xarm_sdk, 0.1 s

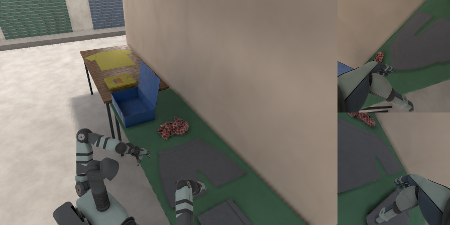R 479 -280 202, 0 0 -100, 100 0 0, 81, tips 13 -10 103, 18 89 104, 3 90 105, -11 90 102. L 448 133 193, 0 0 -100, -100 0 0, 81, tips 13 10 103, 18 -89 104, 3 -89 105, -11 -90 102. Base. Camera -194 -642 1330, 61 53 -59, 67 -74 2
right.set_servo_cartesian([479.4, -280.1, 201.6, -179.9, -0.1, 90.0])
right.set_gripper_position(850)
right.move_thumb(12.5, -10.3, 103.3)
right.move_index(17.8, 89.0, 104.3)
right.move_middle(3.3, 89.6, 105.3)
right.move_ring(-10.6, 89.9, 102.2)
left.set_servo_cartesian([447.7, 132.8, 193.4, 179.9, 0.1, -90.0])
left.set_gripper_position(850)
left.move_thumb(12.6, 10.3, 103.3)
left.move_index(17.7, -89.0, 104.3)
left.move_middle(3.4, -89.5, 105.3)
left.move_ring(-10.5, -90.1, 102.1)
base.move(0.0, 0.0, 0.0)

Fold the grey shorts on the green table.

right.set_servo_cartesian([478.7, -280.5, 202.4, -180.0, 0.0, 90.0])
left.set_servo_cartesian([447.0, 132.2, 194.3, 180.0, 0.0, -90.0])
base.move(2.2, 1.2, 0.0)
